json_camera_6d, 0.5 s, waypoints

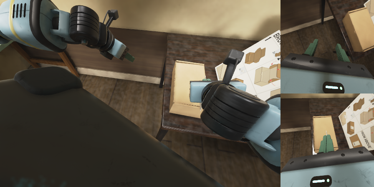R 215 -35 386, 31 -31 90, 95 2 -32, 0. L -60 -161 501, 40 6 91, 74 57 -36, 60. Base. Head 35 57. Camera 562, 0 -55 -84
{"right": {"position": [0.215, -0.035, 0.386], "rotation": [-0.080, -0.950, -0.303, 0.947, 0.023, -0.321], "gripper": 0.000}, "left": {"position": [-0.060, -0.161, 0.501], "rotation": [0.544, -0.817, -0.190, 0.735, 0.574, -0.360], "gripper": 0.060}, "base": [0.000, 0.000, 0.000], "head": [0.614, 0.993]}

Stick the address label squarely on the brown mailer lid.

{"right": {"position": [0.199, -0.030, 0.397], "rotation": [-0.081, -0.949, -0.306, 0.946, 0.024, -0.324], "gripper": 0.000}, "left": {"position": [-0.059, -0.161, 0.501], "rotation": [0.548, -0.814, -0.192, 0.733, 0.578, -0.359], "gripper": 0.060}, "base": [0.000, 0.000, 0.000], "head": [0.614, 0.993]}
